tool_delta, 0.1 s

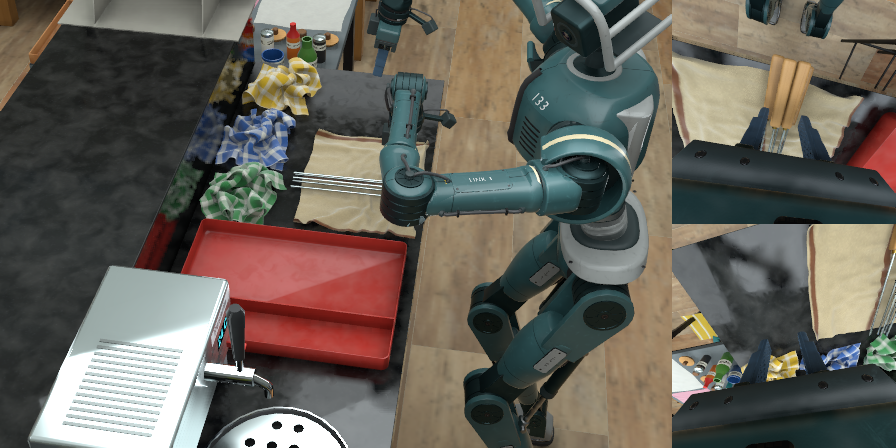R 109 1205 1854, -18 98 3, -15 0 -99, 39. L 150 1299 1594, -1 100 0, -15 -1 -99, 42. Base. Camera 1359, 1 67 74, 100 -1 0

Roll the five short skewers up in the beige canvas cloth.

L496500486500499500500
